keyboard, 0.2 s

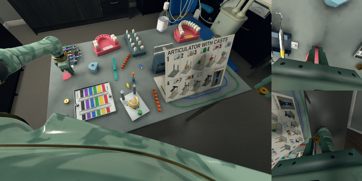R 390 282 167, 0 100 0, 42 0 -91, 23. L -424 572 470, -1 100 -1, 34 -1 -94, 12. Base. Head 15 60. Camera 592, 0 87 50, 100 0 0

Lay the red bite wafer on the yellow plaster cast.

R> x8 L> d1 r5 x2
